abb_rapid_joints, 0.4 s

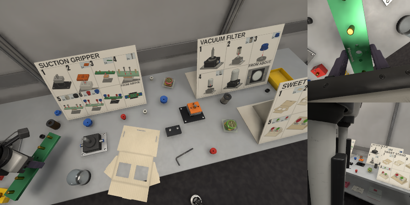R joints -66 107 102 71 70 85 -126, 773 323 116, 0 0 -100, -83 -55 0, 50. Torso joints 603. Base. Camera 445 -16 655, 41 -27 -87, -60 -80 -4
MoveAbsJ [-66.1,106.9,102.1,71.0,70.0,84.6,-125.6], vmax, fine, tool0;
g_MoveTo 49.9;
Set_torso [603.1];
Set_base [0.0,0.0,0.0];

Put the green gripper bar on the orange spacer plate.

MoveAbsJ [-69.2,110.8,94.7,86.2,69.0,87.1,-104.2], vmax, fine, tool0;
g_MoveTo 39.7;
Set_base [-0.1,0.1,0.0];
